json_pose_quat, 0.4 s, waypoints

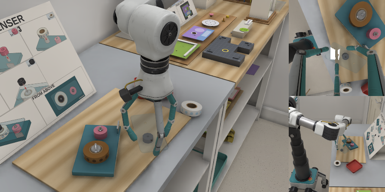R 413 12 40, 0 0 -100, 75 -66 0, 71, tips 0 -38 199, 38 22 200, -38 22 200. Camera 73 536 592, 47 -68 -56, -81 -58 2
{"arm": {"position": [0.413, 0.012, 0.040], "rotation": [0.001, 0.912, 0.411, -0.002], "gripper": 0.071, "thumb": [0.000, -0.038, 0.199], "index": [0.038, 0.022, 0.200], "middle": [-0.038, 0.022, 0.200]}}

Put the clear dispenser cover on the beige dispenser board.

{"arm": {"position": [0.413, 0.013, 0.033], "gripper": 0.056, "thumb": [0.000, -0.029, 0.198], "index": [0.022, 0.014, 0.197], "middle": [-0.022, 0.014, 0.197]}}
